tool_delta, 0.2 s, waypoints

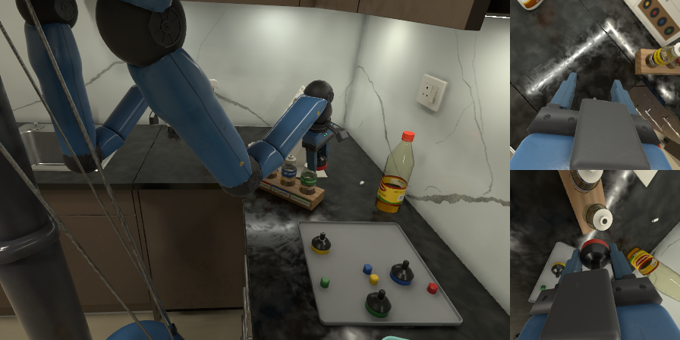R 214 432 857, 16 97 17, 66 -23 71, 52. L -230 430 1117, 44 79 43, 70 0 -72, 66. Base. Camera 616, 2 48 88, 100 -5 0

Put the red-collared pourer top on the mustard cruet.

R595513488508507442494 L501500500 B500500500
